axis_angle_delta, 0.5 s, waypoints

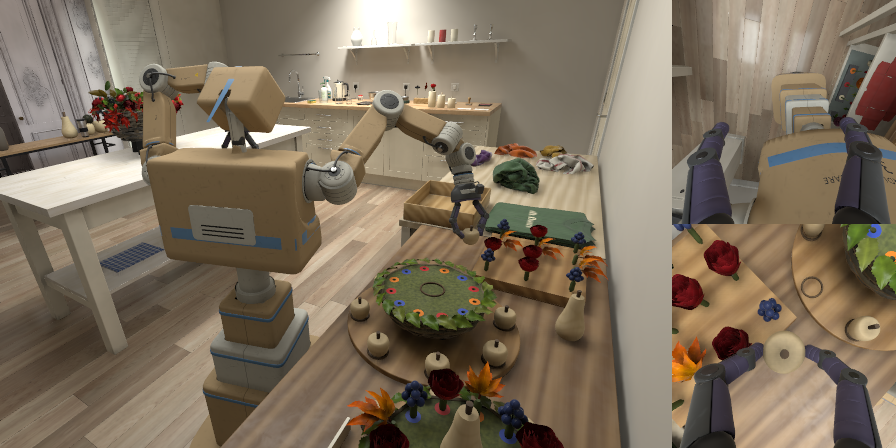R 195 -646 134, -38 -20 -90, -47 88 0, 43, tips 0 -30 146, 0 30 146. L 251 130 315, 0 0 -100, 0 -100 0, 126, tips 0 75 146, 0 -74 147. Base. Camera -900 -555 648, 87 27 -42, 27 -96 -4

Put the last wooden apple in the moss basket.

right position: -11.1 -1.8 -2.6; rotation: 0.00 0.01 -1.00 36.4; gripper: 2.8; thumb: 0.0 1.1 -0.2; index: 0.0 -1.6 -0.4
left position: 0.0 0.0 0.0
base: 0.0 0.0 0.0
